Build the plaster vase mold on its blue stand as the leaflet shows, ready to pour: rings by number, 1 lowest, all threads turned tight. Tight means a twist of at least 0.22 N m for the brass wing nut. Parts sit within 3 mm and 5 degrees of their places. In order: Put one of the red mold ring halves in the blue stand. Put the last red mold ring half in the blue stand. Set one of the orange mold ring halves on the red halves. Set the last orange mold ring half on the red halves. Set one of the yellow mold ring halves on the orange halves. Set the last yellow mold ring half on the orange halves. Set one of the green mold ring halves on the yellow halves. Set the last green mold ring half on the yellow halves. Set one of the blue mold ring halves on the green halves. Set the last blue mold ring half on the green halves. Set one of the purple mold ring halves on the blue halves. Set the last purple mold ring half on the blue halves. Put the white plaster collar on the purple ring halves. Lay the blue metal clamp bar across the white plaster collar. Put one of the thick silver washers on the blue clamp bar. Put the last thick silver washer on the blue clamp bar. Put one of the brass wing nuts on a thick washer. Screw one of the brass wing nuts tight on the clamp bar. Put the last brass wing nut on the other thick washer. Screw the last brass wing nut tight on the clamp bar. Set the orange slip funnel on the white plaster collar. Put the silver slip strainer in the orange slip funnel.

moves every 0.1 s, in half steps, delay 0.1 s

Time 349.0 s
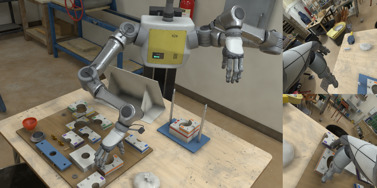C532 R481726467500600500427500432104t508487632i525615634m507615634r489616630e442670555 L596626502500600500497500600104t509510633i525388635m506387635r489387631e667613566

R498542504
R499532502
R499518502
hold
hold
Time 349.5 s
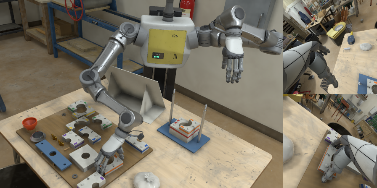C532 R480734468500600500427500432104t508487632i525615634m507615634r489616630e444674556 L596626502500600500497500600104t509510633i525388635m506387635r489387631e667613566

Rt500504501i500499500m500499501r500497501
Rt501507501m500495501r500494501
Rt501506501r500494501
R499498502t500502501m500495500r500495500
Rt499499500i500498501m500499501r500499500
Rt499509502i500494502m500497501r500498500
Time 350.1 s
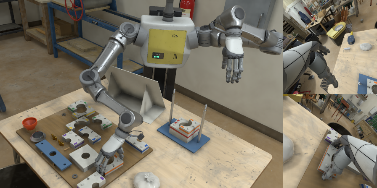C532 R480734467500600500427500432104t509491633i525614634m507611635r489610631e444674556 L596626502500600500497500600104t509510633i525388635m506387635r489387631e667613566

Rt500520503i500490503m500495501r500497501
Rt500521502i499489502m500494500
Rt500522503i499487504m500491500r500496501
Rt500521504m500490500
Rt500521504
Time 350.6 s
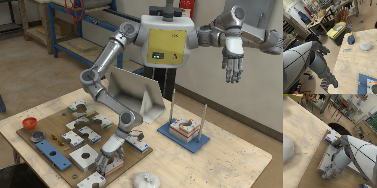C532 R480734467500600500427500432103t509492634i525613635m507610635r489610631e444674556 L596626502500600500497500600104t509510633i525388635m506387635r489387631e667613566

Rt500523503m500492500r500497500
Rt500524504r500498500
R501496503t500524503m500493500
R504466506500498500500t500523503r500497501
R512434512500492500500t500523503e486468493
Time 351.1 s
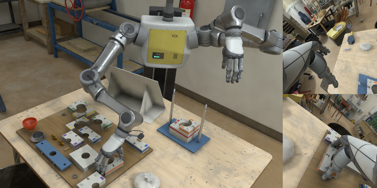C532 R481731468500600500427500432103t509492633i525613635m507609635r489610631e443673556 L596626502500600500497500600104t509510633i525388635m506387635r489387631e667613566

R535422534500472500500t500523503
R558432554500452500500t500523503r500498500
R567450565500440500500t500523503
R567460563500432500500t500523503e459476516
R565468560503428499500t500523503r500497501e462472515
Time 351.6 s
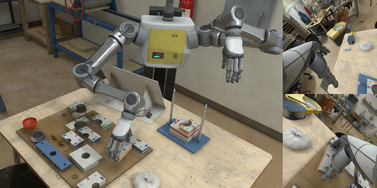C532 R495716480499600499462499408103t509492633i525612635m507609635r489609631e433666559 L596626502500600500497500600104t509510633i525388635m506387635r489387631e668613566

R562470556503428499500t500523503e467472513
R560470555501426498500t500523504e470472512
R557472556501426498500t500523504i499488503r500498500
R557472553501424498500t500524504
R556472551501424498500t501524504
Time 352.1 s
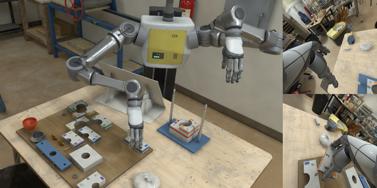C532 R510710494499600500527500404104t509490633i525612635m507608635r489609631e425659562 L596626502500600500497500600104t509510633i525388635m506387635r489387631e667613566

R554474550501424498500t501525504
R554474550501424498500t501525504m500495500
R554476550501424498500t501525504e503448484
R554476550501424498500t501525504
R556476551501426498500t501525504
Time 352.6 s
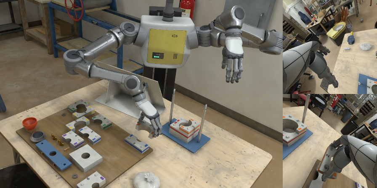C532 R524705507499600499582500443104t509490633i525612635m507608635r489609631e424648560 L596626502500600500497500600104t509510633i525388635m506387635r489387631e667613566

R557478552501426498500t501525504i498489503
R558482554503424499500t501525504
R558484554502424501500t501525504
R562488556500426500500t501525504m500494501
R566492558501426498500t501525504
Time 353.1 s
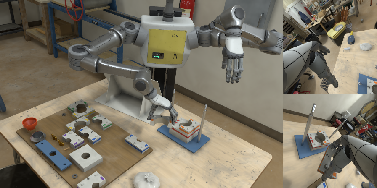C532 R540701521499600499600501507104t509491633i525612635m507609635r489609631e435640551 L596626502500600500497500600104t509510633i525388635m506387635r489387631e667613566

R568498561503428499500t501525504
R570506562502428501500t501525504m500494500
R573516566500432500500t501525504
R573524566501440498500t501525504
R557534556500456500500t501525504r500498501
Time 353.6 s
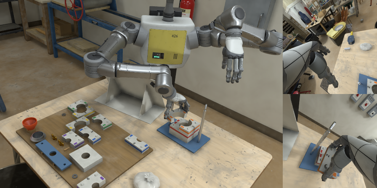C532 R558705537500600500577500564104t509491633i525612635m506609635r489609631e457645541 L596626502500600500497500600104t509510633i525388635m506387635r489387631e667613566

R539538539500474500500t501525504
R517526519t501525504
R503508508t501525504r501499500
R498498504500500500500t501525504
Rt501525504i499490503
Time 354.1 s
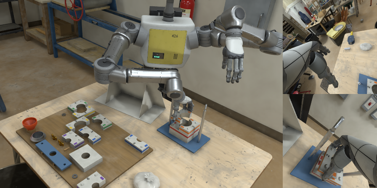C532 R563710542500600500569500573104t509491633i525612635m506609635r489609632e464650540 L596626502500600500497500600104t509510633i525388635m506387635r489387631e667613566

Rt501525504
Rt501525504r500498500
Rt501525504i499489503
R496496500t501524504
Rt501524504r500497501e498492499
Rt501524504
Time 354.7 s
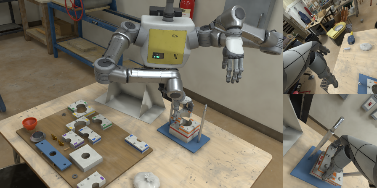C532 R563710542500600500569500573103t509492634i525613635m506609635r489610631e464649540 L596626502500600500497500600104t509510633i525388635m506387635r489387631e667613566

Rt501524504
Rt501524504r500498500
Rt501524504
R496500505t501524504
R492508507500498500500t501524504i499489503r500497501
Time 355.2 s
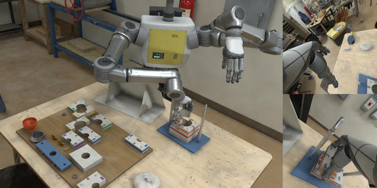C532 R563710542500600500569500573104t509491634i525613635m506609635r489610631e464648540 L596626502500600500497500600104t509510633i525388635m506387635r489387631e667613566

R492516507t501524504
R496524505498498499500t501524504
R499526502t501524504m500492501
R499522502t501524504r500498500
R502514501t501524504
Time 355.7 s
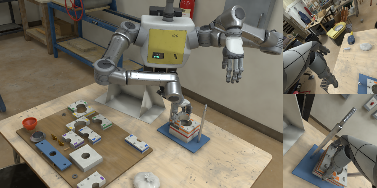C532 R562717543500600500568500574104t509492634i524613635m507610635r489610632e464652540 L596626502500600500497500600104t509510633i525388635m506387635r489387631e667613566

R503508499t501524503
R504508497t501524503r500496501
R500512500t501523503
R497512501t501523503
Rt501523503
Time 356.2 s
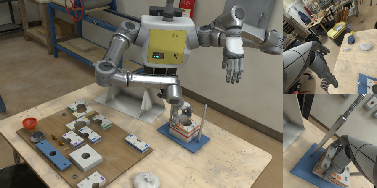C532 R563720542500600500568500573103t509493634i524613634m507610635r489610632e465654541 L596626502500600500497500600104t509510633i525388635m506387635r489387631e667613566

Rt501523503
R499500502500500500500t501523503
Rt501523503
Rt500511502i500494502m500496500r500498500
Rt500501500i499500500m500500501r500501500
R498498504t500499500i500501500m500501500
Rm500501500r500501500
Rt500501500i500501499r500501500
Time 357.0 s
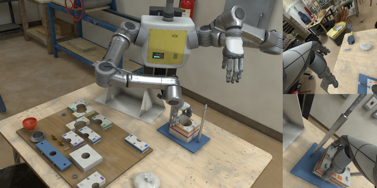C532 R563720542500600500568500573104t509490633i524615634m507611636r489611631e465655541 L596626502500600500497500600104t509510633i525388635m506387635r489387631e667613566

Rt500501501m500502500r500502500
Rt500498499i500508496m500504499r500504499
R497480501i501510495
R496448498i501510494m500502499
R483430474t500502501i501496502m500495501r500495501
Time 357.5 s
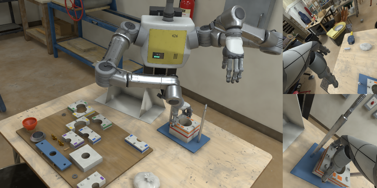C532 R563717542500600500568500574104t508487632i524619632m507615635r489615631e464652540 L596626502500600500497500600104t509510633i525388635m506387635r489387631e667613566

R460438439500502500500i500493503m500491501r500491501e479462499
R433460422500510500500t498481491m500488500r500489501e457468506
R407482429500520500500m500489500r500489500
R387496453500530500500m500489500r500490500
R377504479500536500500m500489500r500490500
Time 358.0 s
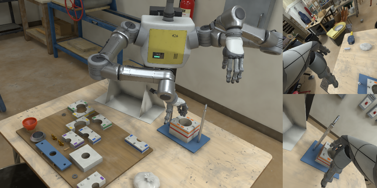C532 R548706527500600500575500566104t507472625i525613635m507601635r489601632e449645544 L597626502500600500497500600104t509510633i525388635m506387635r489387631e667613566

R374508500500538500500m500489500r500490500e380490562
R374510513502542501500m500490500r500489500e382480572
R375510520502546501500m500490500r500489500
R376510523500546500500m500489500r500489500
R379510522500546500500t500501501i500499501m500501500r500503500
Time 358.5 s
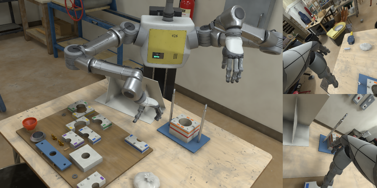C532 R515709528501600500594500533104t506469623i525613635m507584635r489584632e417641565 L596626502500600500497500600104t509510633i525388635m506387635r489387631e668613566

R379512522502548501500t500509505i500493502m500501500r500511500
R382512524502550501500t500502501i500499500m500498500r500497500e424462603
R382510524499550502500t500503501i500498500r500493500e438454603
R381510523499550502500t501504500i500496499m500495500r500488499
R381510523500548500500t501509503i500492500m500496500r500496499
